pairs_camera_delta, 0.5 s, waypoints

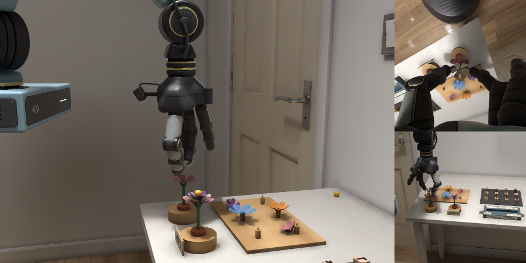R -30 59 820, 1 98 21, 28 -21 94, 41, tips 0 -33 176, 30 114 165, 0 31 177, -30 114 165. Camera 329, 0 -99 -17

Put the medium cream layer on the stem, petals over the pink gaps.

position x=+2 y=+16 z=+1 rotation rx=+0.4 ry=-0.3 rz=+0.0 grip=-4 thumb thumb_x=+0 thumb_y=+2 thumb_z=-1 index index_x=+0 index_y=+0 index_z=+0 middle middle_x=+0 middle_y=-2 middle_z=-1 ring ring_x=+0 ring_y=+0 ring_z=+0
